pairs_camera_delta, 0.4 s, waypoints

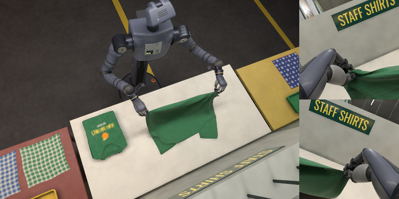R -16 99 1371, 44 64 64, 36 52 -77, 0, tips 15 42 124, 22 51 126, 4 50 124, -12 46 122, -28 49 109. L 534 -58 1494, -20 85 49, -38 -52 76, 0, tips 16 -36 125, 22 -51 126, 2 -49 126, -13 -47 122, -27 -49 109. Base. Camera 1584, 11 -35 -93

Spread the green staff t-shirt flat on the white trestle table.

R: position x=+0 y=+0 z=+0 thumb thumb_x=+4 thumb_y=+36 thumb_z=-20 index index_x=-4 index_y=-23 index_z=-11 middle middle_x=+1 middle_y=-8 middle_z=-4 little little_x=+0 little_y=+1 little_z=+0 | L: position x=-1 y=-1 z=+0 rotation rx=-0.2 ry=-0.1 rz=+0.0 thumb thumb_x=+4 thumb_y=-37 thumb_z=-19 index index_x=-4 index_y=+22 index_z=-11 middle middle_x=+3 middle_y=+12 middle_z=-6 ring ring_x=+0 ring_y=+0 ring_z=+0 little little_x=+0 little_y=+0 little_z=+0
